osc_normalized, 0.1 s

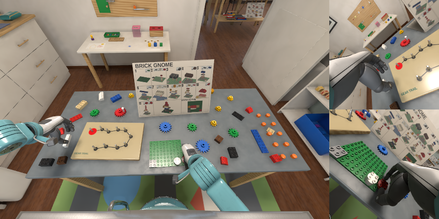R 332 -95 19, 0 0 -100, 100 8 0, 17, tips 17 24 107, 17 68 107, 6 44 63. L 390 400 145, 1 0 -100, -99 -15 -1, 38, tips 15 -20 124, 24 -73 125, 6 -73 125. Base. Head 0 52. Camera 138 0 633, 62 0 -78, 0 -100 0

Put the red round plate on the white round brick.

[0.000, -0.006, 0.013, 0.000, 0.000, 0.000, 0.53, 0.001, -0.010, -0.001, 0.000, 0.017, 0.000, 0.000, 0.000, 0.013, 0.000, 0.000, 0.000, 0.000, 0.000, 0.000, 0.19, 0.000, 0.000, 0.000, 0.000, 0.000, 0.000, 0.000, 0.000, 0.000, 0.000, 0.000, 0.000, 0.000, 0.000]
